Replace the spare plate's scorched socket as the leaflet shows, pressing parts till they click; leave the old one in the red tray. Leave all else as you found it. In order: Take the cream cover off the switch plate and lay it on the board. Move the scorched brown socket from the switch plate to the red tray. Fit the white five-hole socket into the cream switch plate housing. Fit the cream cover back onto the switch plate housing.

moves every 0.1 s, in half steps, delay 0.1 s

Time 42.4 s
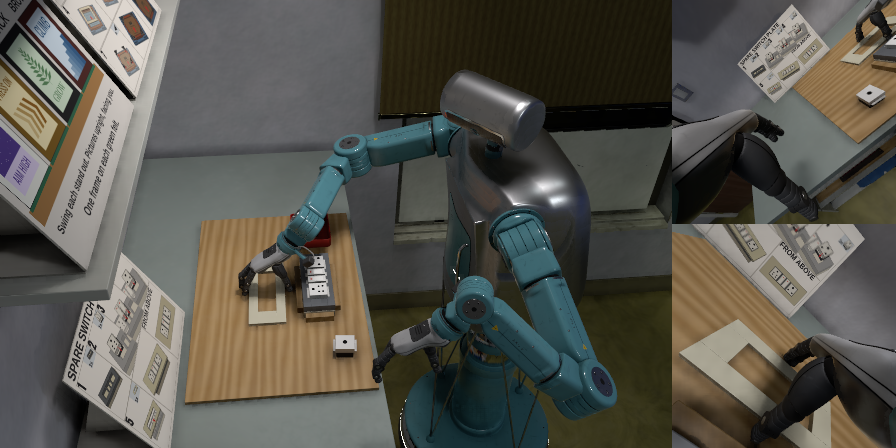C538 R458799571499600500400499491096t515489623i521604624m504605625e514741640 L537758469500600500599500510096t515512623i521394624m504394625e617752453

hold
hold
Rt500506501i500494501m501497500
Rt500512501i500488501m501492500
Rt500515501i500486501m501488500
Rt500509501i499500500m500487501
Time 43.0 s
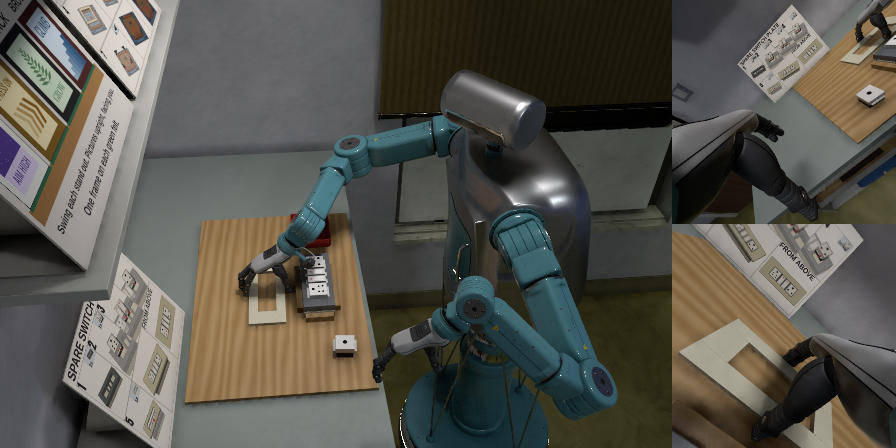C538 R458800571498600500400498491095t515492624i521599625m504604625e514742640 L537758469500600500599500510096t515512623i521394624m504394625e617752453

Rt501504501i499498501m500499501
Rt501514502i499487502m500498501
Rt501527501i500478501m500494501
R501500502t502537500i500473500m500491501
R501490502i499475500
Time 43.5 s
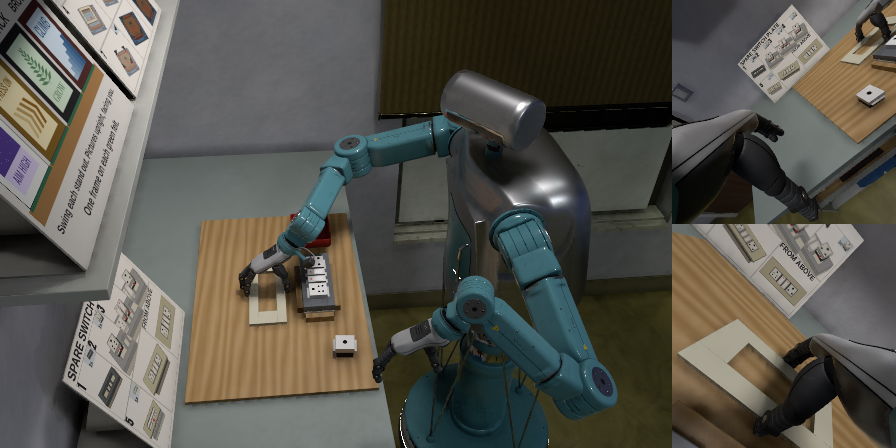C538 R458800571498600500400498491088t515495624i521596626m504599625e514742640 L537758469500600500599500510096t515512623i521394624m504394625e617752453

R501466502t502536499i499474500m500490500e496476505
R502440499m500491500e492462507
R512424500
R527424503501500497500
R560448505502500492500
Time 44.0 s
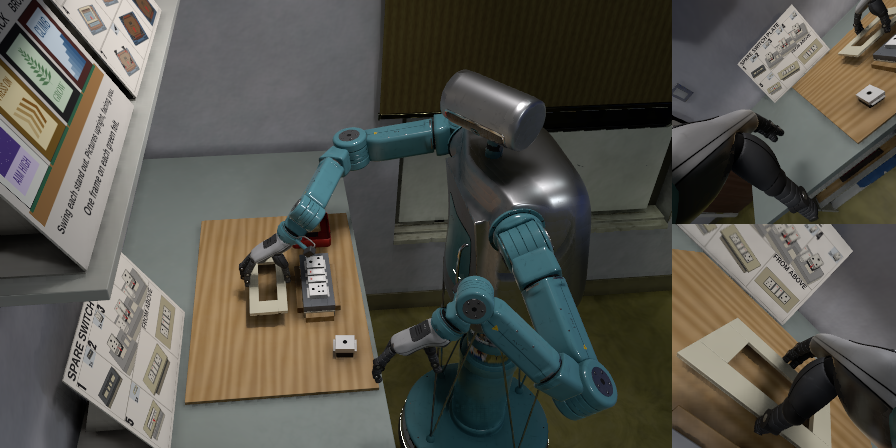C538 R459789571499600500400499491086t514496624i522596625m504598626e513736642 L537758469500600500599500510096t515512623i521394624m504394625e617752453

R591480506504500491500
R607498506503500489500e502496524
R606502509503500489500
R586508506504500491500
R560514505503500494500
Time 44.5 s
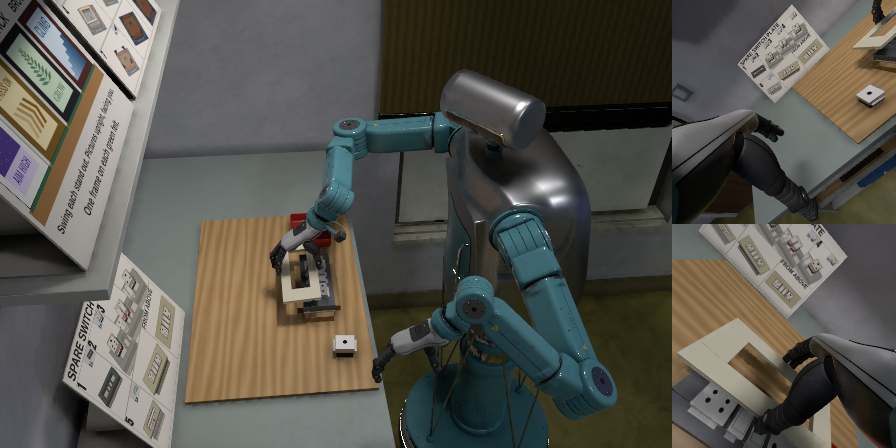C538 R482782573506600502401506491086t514496624i522596625m504598625e513733648 L537758469500600500599500510096t515512623i521394624m504394625e617752453

R531512501
hold
hold
hold
hold
R499502498503502501500
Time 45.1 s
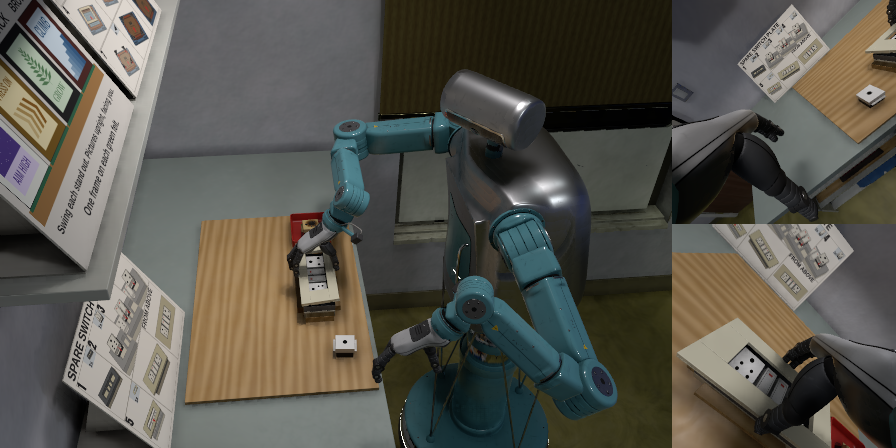C538 R490784574508600503401509491086t514496624i522596625m504598625e513734648 L537758469500600500599500510096t515512623i521394624m504394625e617752453

R498506497506502503500
R498508497506502503500
R499508498
R500510500
R500510500
